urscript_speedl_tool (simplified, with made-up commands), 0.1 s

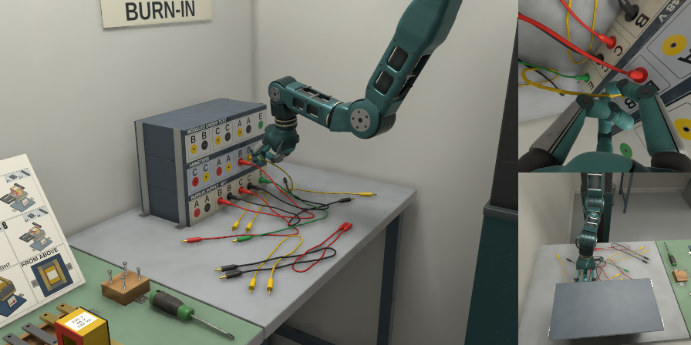R 4 473 1424, -46 76 45, -68 -63 36, 18, tips 0 30 106, 9 5 148, -10 6 148. Base. Camera 1441, 0 34 94, 100 1 0

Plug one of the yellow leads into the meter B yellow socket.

speedl(in_tool([0.000, 0.000, 0.000, 0.00, 0.00, 0.00]), a=5)
rq_move(197)
set_thumb([0.000, 0.000, 0.000])
set_index([0.013, 0.007, -0.005])
set_middle([-0.012, 0.007, -0.005])
set_base([0.000, 0.000, 0.00])
